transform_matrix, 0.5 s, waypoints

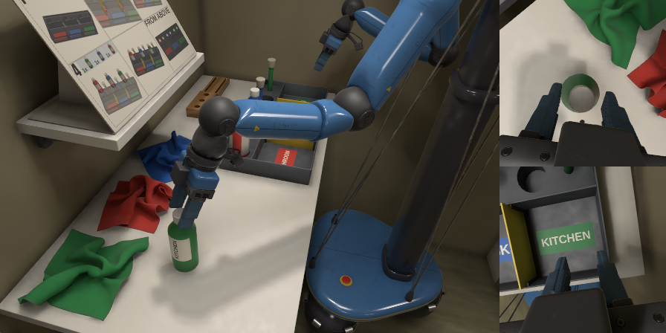R 331 -261 168, 37 0 -93, -1 -100 0, 36. L 529 591 161, 31 25 -92, 64 -77 0, 52. Base. Camera 275 1080 704, 18 -77 -62, -97 -25 3
right matrix: 0.928 -0.006 0.372 0.331 -0.007 -1.000 0.001 -0.261 0.372 -0.004 -0.928 0.168; gripper: 0.036
left matrix: 0.702 0.642 0.308 0.529 0.590 -0.767 0.255 0.591 0.399 0.003 -0.917 0.161; gripper: 0.052
base: 0.000 0.000 0.000

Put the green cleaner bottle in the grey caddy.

right matrix: 0.928 -0.006 0.373 0.331 -0.007 -1.000 0.001 -0.261 0.373 -0.003 -0.928 0.168
left matrix: 0.702 0.642 0.309 0.530 0.588 -0.767 0.256 0.594 0.402 0.002 -0.916 0.153; gripper: 0.012
